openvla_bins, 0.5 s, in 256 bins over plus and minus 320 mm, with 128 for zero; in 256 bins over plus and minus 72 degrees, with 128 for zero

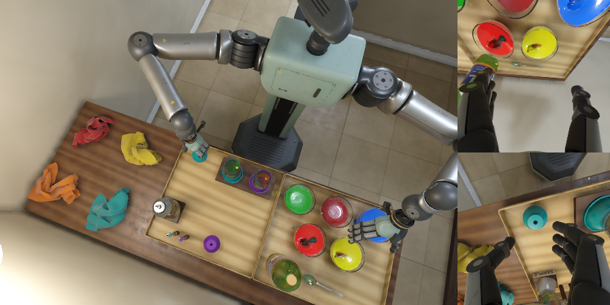R -154 -22 1139, 2 27 96, 87 48 -15, 64, tips 0 -42 145, 23 39 147, 0 40 146, -23 40 147. L 515 321 891, -15 69 71, 95 31 -10, 126, tips 0 75 145, 23 -74 147, 0 -74 146, -23 -74 147. Base. Camera 1232, -1 -27 -96

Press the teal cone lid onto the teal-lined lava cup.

128 130 135 128 127 124 114 128 131 128 128 126 128 128 126 128 128 126 128 128 128 128 128 128 128 254 128 128 128 128 128 128 128 128 128 128 128 128 128 128 128
